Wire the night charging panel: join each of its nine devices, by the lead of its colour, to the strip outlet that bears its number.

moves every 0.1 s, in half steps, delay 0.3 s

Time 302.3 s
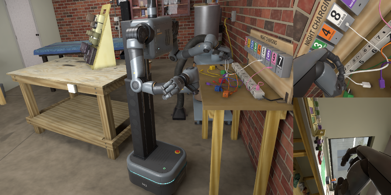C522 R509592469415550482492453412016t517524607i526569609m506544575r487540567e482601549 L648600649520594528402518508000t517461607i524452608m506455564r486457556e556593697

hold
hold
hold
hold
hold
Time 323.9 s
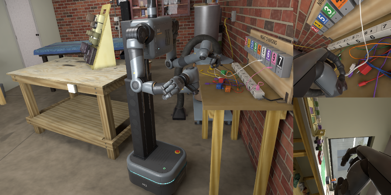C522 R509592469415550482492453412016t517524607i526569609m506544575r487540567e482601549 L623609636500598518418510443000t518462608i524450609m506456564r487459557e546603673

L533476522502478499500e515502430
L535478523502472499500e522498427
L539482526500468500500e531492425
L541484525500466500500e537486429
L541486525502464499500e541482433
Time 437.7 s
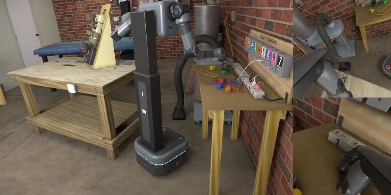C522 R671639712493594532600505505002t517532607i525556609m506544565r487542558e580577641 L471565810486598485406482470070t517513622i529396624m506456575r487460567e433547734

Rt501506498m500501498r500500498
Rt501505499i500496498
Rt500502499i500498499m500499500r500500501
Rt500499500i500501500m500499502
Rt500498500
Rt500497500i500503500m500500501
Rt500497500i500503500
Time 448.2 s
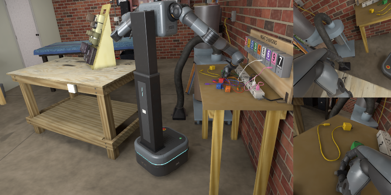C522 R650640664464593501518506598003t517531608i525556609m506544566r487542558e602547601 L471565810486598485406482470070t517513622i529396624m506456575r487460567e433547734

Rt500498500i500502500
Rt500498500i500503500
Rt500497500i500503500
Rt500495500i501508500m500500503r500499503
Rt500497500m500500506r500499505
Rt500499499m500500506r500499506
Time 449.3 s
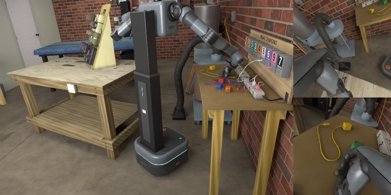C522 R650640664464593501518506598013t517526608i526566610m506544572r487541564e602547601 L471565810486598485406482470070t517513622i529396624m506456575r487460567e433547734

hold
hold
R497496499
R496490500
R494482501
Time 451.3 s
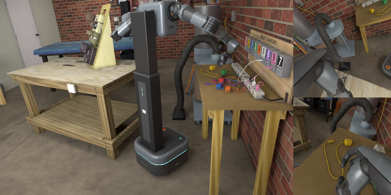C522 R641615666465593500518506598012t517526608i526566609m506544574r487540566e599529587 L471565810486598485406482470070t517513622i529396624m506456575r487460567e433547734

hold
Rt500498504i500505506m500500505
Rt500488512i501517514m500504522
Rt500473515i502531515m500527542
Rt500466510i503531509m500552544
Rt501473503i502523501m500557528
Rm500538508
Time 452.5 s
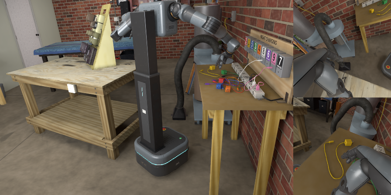C522 R641615666464593500518506598096t517488622i529606624m506605625r487540566e599529587 L471565810486598485406482470070t517513622i529396624m506456575r487460567e433547734

R508496507488512488500t500516501i499489500m500488500
R511494513482518482500i499493499m500488500
R515490517479526475500t500510500i499493499m500488500
R515488522474530470500t499511500i499490500m500488500
R518488527472534469500t499510500i499489500m500495500
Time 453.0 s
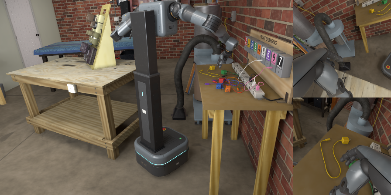C522 R643615667472596495528513595070t517504624i528592625m506590625r487540566e600524586 L471565810486598485406482470070t517513622i529396624m506456575r487460567e433547734

R521488530470536466500t500503500i499490500m500495500
R525490528469538464500t500502500i500496500
R526490527468538462500t500502499m500497499
R525490528467538463500t501519497i499492499m500491498r500500498
R525490528467538463500t500502500i500498500m500499500r500500501
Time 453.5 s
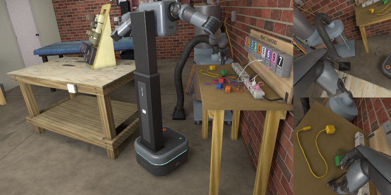C522 R649612673496596474561523576048t517514624i526579625m506578625r487540566e599534589 L471565810486598485406482470070t517513622i529396624m506456575r487460567e433547734

R526492527467538465500m500502501r500500501
R526496527468536466500i500503500
R522504527469534468500m500502500
R517514525473530471500
R512524521478524477500
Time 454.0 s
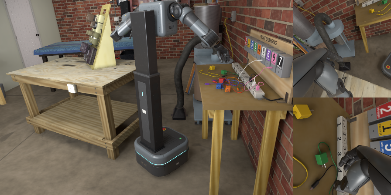C522 R656609679511585448587516546041t517519624i526576625m506576625r487540567e602550604 L471565810486598485406482470070t517513622i529396624m506456575r487460567e433547734

R509532518482520482500
R502534514487514486500
R499534512491508491500
R499528507496504495500
R500516504
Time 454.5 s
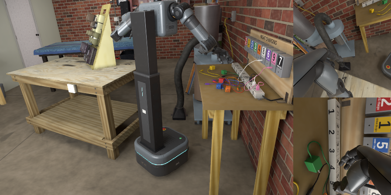C522 R660614684513569428598503520044t517517624i526577625m506577624r487540567e606561626 L471565810486598485406482470070t517513622i529396624m506456575r487460567e433547734

R501508502e506498504
R500504500500500500500
hold
hold
R499506503
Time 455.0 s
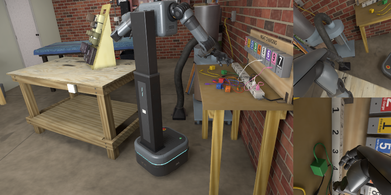C522 R660619685513566426598500518044t517517624i526577625m506577624r487540567e606563633 L471565810486598485406482470070t517513622i529396624m506456575r487460567e433547734

R497516508
R496528515
R496536520497500499500
R496540515
R496540511
R498536505
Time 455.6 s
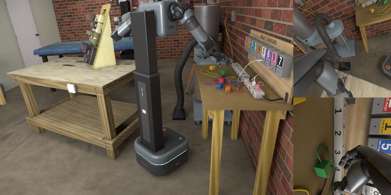C522 R659623687513566426598500517044t517517624i526577625m506577624r487540567e605564635 L471565810486598485406482470070t517513622i529396624m506456575r487460567e433547734

R498530501
R500522500
R500514500
hold
R500502500
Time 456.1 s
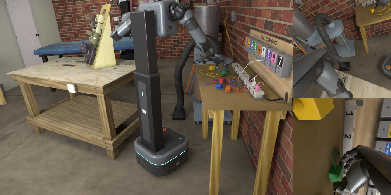C522 R658633690513565425599500517044t517517624i526577625m506577624r487540567e603567642 L471565810486598485406482470070t517513622i529396624m506456575r487460567e433547734

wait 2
Rt500504500i500497500m500497500
Rt500506500i500495500m500495500
Rt500506500
Rt500505500i500495500m500495500
Rt500505500i500496500m500495500
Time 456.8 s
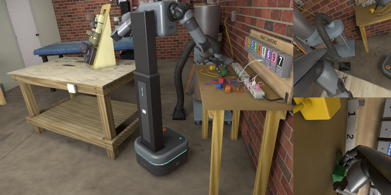C522 R659635690513565425598500517043t517517624i526577625m506577624r487540567e603567642 L471565810486598485406482470070t517513622i529396624m506456575r487460567e433547734

Rt500504500i500496500m500495500
Rt500500499i500495500m500498500
Rt500505499i500498500r500500499
Rt501513497i500496499m500496498r500500497
Rt502521495i500493498m500492497
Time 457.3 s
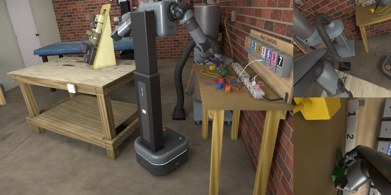C522 R659635690513565425598500517029t517524624i526570625m506569625r487540567e603567642 L471565810486598485406482470070t517513622i529396624m506456575r487460567e433547734

Ri499492498m500491497r500500497
Rt502519495i499490498m500490497r500500497
Rr500500497
Rr500500497
Ri499490497r500500497
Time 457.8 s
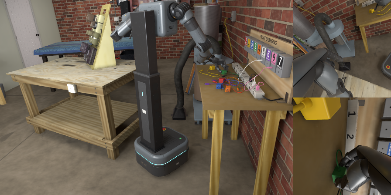C522 R659635690513565425598500517026t517526623i526569625m506569624r487540564e603567642 L471565810486598485406482470070t517513622i529396624m506456575r487460567e433547734

hold
Rt502520494r500501497
hold
hold
R500498500t503528490i499486496m500487495r500501499
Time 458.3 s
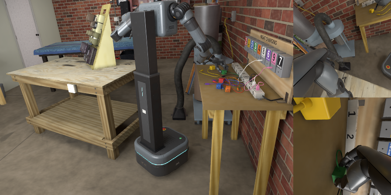C522 R659635690513565425598500517026t517526624i525569624m506569624r487541559e603567642 L471565810486598485406482470070t517513622i529396624m506456575r487460567e433547734

R500494500t503531488i499484495m500485494
R499486498t504532488m500484494r500501499
R499478498i499483495
R500466500499498498500
R500454500497496499500
R497440499495492498500e517484476
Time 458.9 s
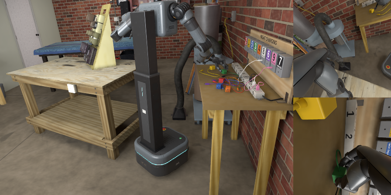C522 R658633689513565425598500517025t516527623i526569624m506569624r486542557e603567641 L471565810486598485406482470070t517513622i529396624m506456575r487460567e433547734

R497428495489488496500
R497418488484480494500
R496410482479472493500
R493402477471464492500
R492398470464458491500e534444437
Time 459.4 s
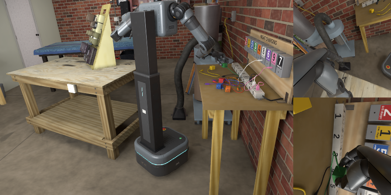C522 R658614688524559423596498528025t516527623i525569624m506569624r486543556e607562633 L471565810486598485406482470070t517513622i529396624m506456575r487460567e433547734

R493398468460456491500e536432436
R493398468455458490500e533426440
R493400468452460488500e528422447
R495400467448464485500e523418451
R498402468447470481500
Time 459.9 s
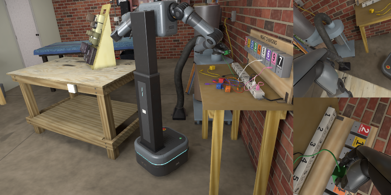C522 R658589681555533423580504559025t516527623i525569624m506569624r486543556e614551619 L471565810486598485406482470070t517513622i529396624m506456575r487460567e433547734

R498406468446476480500
R497406470445480478500
R499406474445484473500
R499408480443490470500
R498408487444492467500
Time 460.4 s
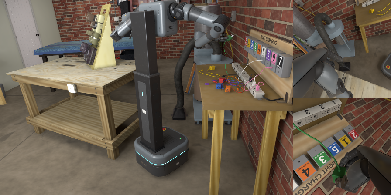C522 R657560673578488439562527574025t516527623i525569624m506569624r486543556e619529606 L471565810486598485406482470070t517513622i529396624m506456575r487460567e433547734

R498410496447494468500
R496414506447496468500
R494424525449494469500
R491438542451490473500
R488454563450486480500
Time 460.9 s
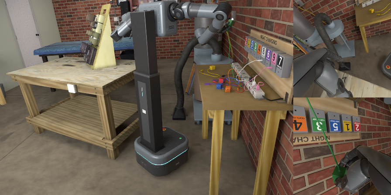C522 R656531671571437468567545559025t516527623i525569624m506569624r486543556e618508599 L471565810486598485406482470070t517513622i529396624m506456575r487460567e433547734

R486468580450482484500e511490513
R484482590449480487500e515498517
R483496593446478489500e513500514
R487510584442478490500e504496509
R493522568441480488500e501488502
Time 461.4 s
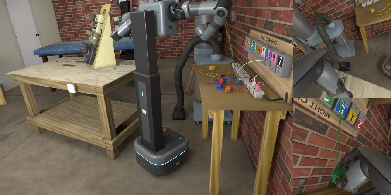C522 R652519691558419512569556545025t516527623i525569624m506569624r486543556e621505601 L471565810486598485406482470070t517513622i529396624m506456575r487460567e433547734

R500538542439486489500e496476497
R510550520437490488500e489470490
R521558498436494487500
R529564482438496486500
R534568470438498486500
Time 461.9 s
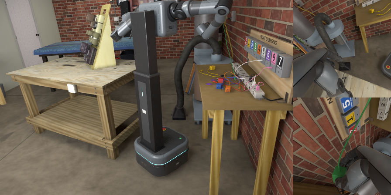C522 R651527708544435562571568520025t516527623i525569624m506569624r486543556e621501602 L471565810486598485406482470070t517513622i529396624m506456575r487460567e433547734

R536570465438498486500
R539572466438496486500
R542574468438494486500
R543578470439490485500
R542584473439486485500
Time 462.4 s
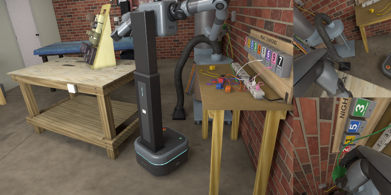C522 R659545703536471589579560487025t516527623i525569624m506569624r486543556e616495598 L471565810486598485406482470070t517513622i529396624m506456575r487460567e433547734

R543586475439484485500
R544586476441482484500
R545586478442482486500
R542586477445482487500
R541584474449484487500
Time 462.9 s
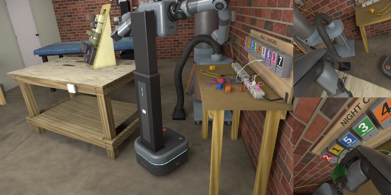C522 R670569696525520595589533470025t516527623i525569624m506569624r486543556e616495597 L471565810486598485406482470070t517513622i529396624m506456575r487460567e433547734

R540580472453486490500
R538576468458488491500e520522524
R536572465463492491500
R534564459470494492500
R531556458478496495500
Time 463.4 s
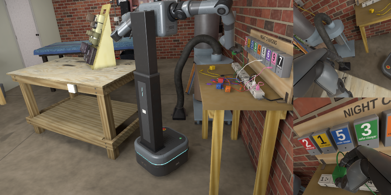C522 R682594689516560578596508474025t516527623i525569624m506569624r486543556e621503602 L471565810486598485406482470070t517513622i529396624m506456575r487460567e433547734

R526542461483498497500
R518530469488498497500t506531488m500483493
R513518476
R508510485496500500500
R504504494
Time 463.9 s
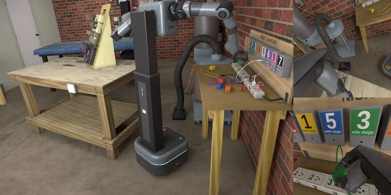C522 R690610678516576563598497479025t517527623i525569624m506568624r486543556e624509607 L471565810486598485406482470070t517513622i529396624m506456575r487460567e433547734

hold
hold
hold
hold
Rt503532488m500485494
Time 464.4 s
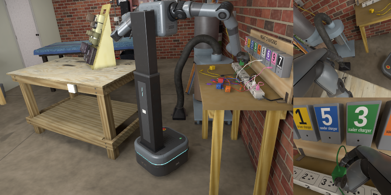C522 R691612676516577561598497479025t518527624i526569624m506568624r486543556e624510607 L471565810486598485406482470070t517513622i529396624m506456575r487460567e433547734

R500498500
R496490502502498499500
R492476506504498498500
R485456514505498497500
R477438522510494497500
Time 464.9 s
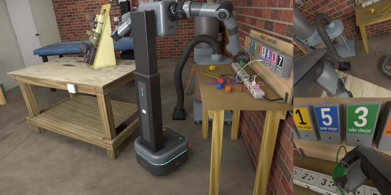C522 R691611676516577562598497479025t518527624i525569624m506568624r486543556e624510606 L471565810486598485406482470070t517513622i529396624m506456575r487460567e433547734

R471416527512492497500
R466400534513492496500
R463388538514490493500
R459386540516490492500
R459384540515490490500
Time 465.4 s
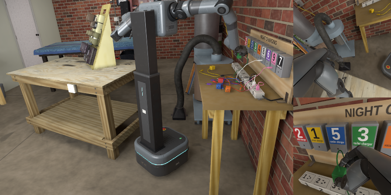C522 R686595681515572568598496483025t518527624i526569624m506568624r486543556e621502602 L471565810486598485406482470070t517513622i529396624m506456575r487460567e433547734

R461386539514488489500t502531488
R462386541515488486500
R464384544517488485500
R466384545516488483500t504533487m500484494
R467388547516488483500
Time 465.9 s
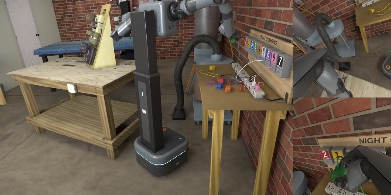C522 R675563692514561578599488492025t517527623i525569624m506568624r486543556e612487595 L471565810486598485406482470070t517513622i529396624m506456575r487460567e433547734

R472392553516488483500
R478400560516486483500e495500498
R486416571518484487500
R495434582518484491500
R504460582515486495500
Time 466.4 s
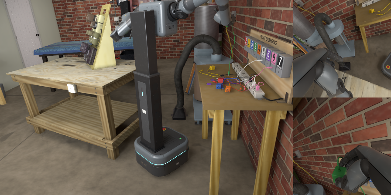C522 R665530707513545588596472500025t516527623i525569624m506568625r486543556e604479593 L471565810486598485406482470070t517513622i529396624m506456575r487460567e433547734

R507482574513490498500
R507494556509494500500
R504496536505496502500
R501498515503498501500
R497498504
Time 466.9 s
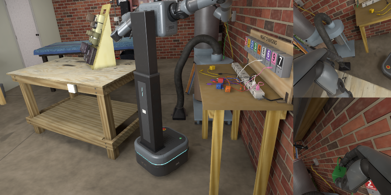C522 R665519726504534594594468507025t516527623i525569624m506568625r486543556e614485598 L471565810486598485406482470070t517513622i529396624m506456575r487460567e433547734

hold
hold
hold
hold
R500500500
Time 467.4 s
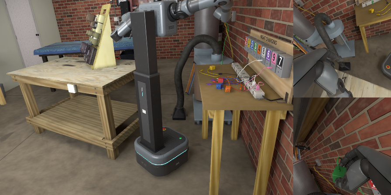C522 R665519729503532595594468508025t516527623i525569624m506568625r486543556e618488601 L471565810486598485406482470070t517513622i529396624m506456575r487460567e433547734

hold
hold
hold
hold
hold
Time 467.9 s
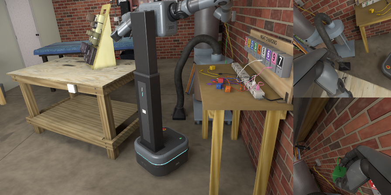C522 R665519729503532595594468508025t516527623i525569624m506568625r486543556e618488601 L471565810486598485406482470070t517513622i529396624m506456575r487460567e433547734

hold
hold
hold
hold
hold
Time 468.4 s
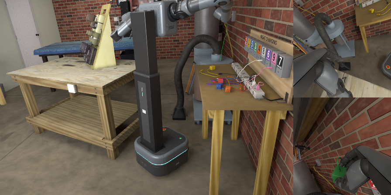C522 R665519729503532595594468508025t516527623i525569624m506568625r486543556e618488601 L471565810486598485406482470070t517513622i529396624m506456575r487460567e433547734

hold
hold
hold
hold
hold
